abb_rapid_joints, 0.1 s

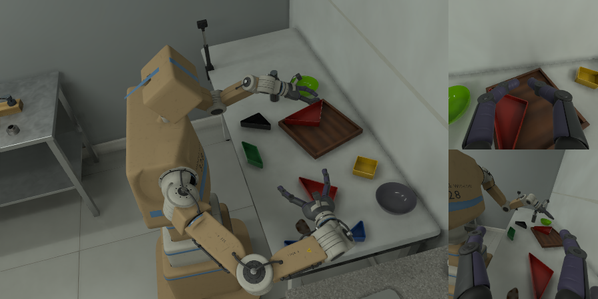R joints 74 60 -61 79 -61 70 121, 410 -234 305, -10 99 -7, 99 11 13, 126, tips 0 -74 146, 0 74 147. L joints 35 21 -13 102 -30 -63 138, 624 273 185, 89 -4 -46, -5 -100 0, 13, tips 0 15 146, 0 -14 146. Torso joints 423. Base. Camera 152 -960 1290, 3 68 -73, 98 -16 -11
T_ROB_R: MoveAbsJ [73.8,59.7,-60.7,79.5,-60.8,69.8,121.4], vmax, fine, tool0;
T_ROB_R: g_MoveTo 126.1;
T_ROB_R: Set_thumb [0.0,-74.4,146.1];
T_ROB_R: Set_index [0.0,73.6,146.7];
T_ROB_L: MoveAbsJ [35.0,21.2,-13.0,102.2,-29.8,-62.8,138.3], vmax, fine, tool0;
T_ROB_L: g_MoveTo 13.0;
T_ROB_L: Set_thumb [0.0,15.3,145.7];
T_ROB_L: Set_index [0.0,-14.3,146.0];
Set_torso [422.8];
Set_base [0.0,0.0,0.0];

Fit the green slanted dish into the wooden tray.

T_ROB_R: MoveAbsJ [73.9,59.7,-60.6,79.5,-60.9,69.8,121.5], vmax, fine, tool0;
T_ROB_L: MoveAbsJ [36.8,19.6,-9.6,105.1,-46.7,-57.1,140.7], vmax, fine, tool0;
T_ROB_L: g_MoveTo 12.9;
T_ROB_L: Set_thumb [0.0,16.1,145.6];
T_ROB_L: Set_index [0.0,-14.2,145.9];
